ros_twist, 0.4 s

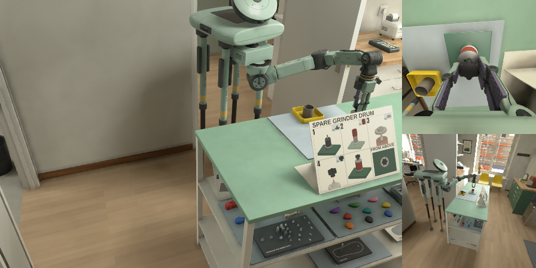R 750 210 1041, 0 0 -100, 96 -29 0, 38. Base. Camera 1624 -1266 1891, -70 45 -55, 54 84 0

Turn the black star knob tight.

twist: {linear: {x: 0.000, y: 0.000, z: 0.000}, angular: {x: 0.00, y: 0.00, z: -2.03}}
gripper: {position: 0.027}
cmd_vel: {linear: {x: 0.000, y: 0.000}, angular: {z: 0.000}}
